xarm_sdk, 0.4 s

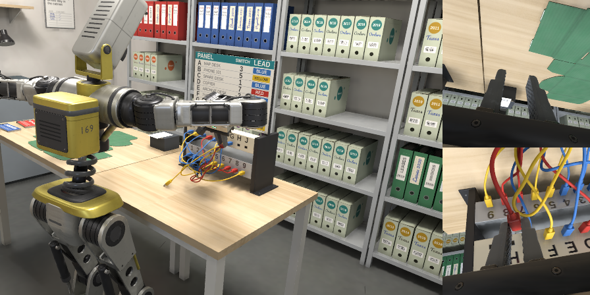R 462 -243 215, 52 3 -85, 3 100 5, 15. L 379 379 185, 49 -9 -87, 18 98 0, 29. Base. Camera -805 -940 647, 84 46 -30, 50 -86 7
right.set_servo_cartesian([462.5, -242.7, 215.0, 176.5, 31.3, 176.7])
right.set_gripper_position(115)
left.set_servo_cartesian([379.2, 378.9, 185.4, 179.8, 29.9, 169.7])
left.set_gripper_position(224)
base.move(0.0, 0.0, 0.0)

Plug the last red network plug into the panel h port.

right.set_servo_cartesian([505.0, -259.5, 206.6, 179.5, 32.8, 170.0])
right.set_gripper_position(3)
left.set_servo_cartesian([379.3, 378.8, 185.2, 179.9, 29.9, 169.7])
